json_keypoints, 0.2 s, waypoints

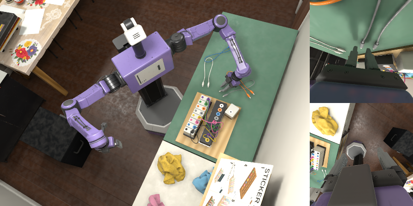R 441 -419 1209, 0 0 -100, -36 -93 0, 94. L 388 390 862, -12 -56 -82, 98 -20 0, 25. Base. Camera 901 -167 2490, -39 6 -92, 51 84 -17
{"right": {"points": [440.9, -419.4, 1328.8, 461.5, -366.0, 1208.9, 420.5, -472.4, 1208.8]}, "left": {"points": [402.1, 457.1, 960.1, 410.3, 385.0, 861.9, 366.1, 394.1, 861.9]}, "base": [0.0, 0.0, 0.000]}

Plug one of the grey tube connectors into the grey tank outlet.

{"right": {"points": [441.4, -419.4, 1328.6, 461.9, -366.1, 1208.7, 420.9, -472.5, 1208.6]}, "left": {"points": [403.7, 460.9, 936.3, 411.3, 385.7, 840.4, 367.0, 394.8, 840.4]}}
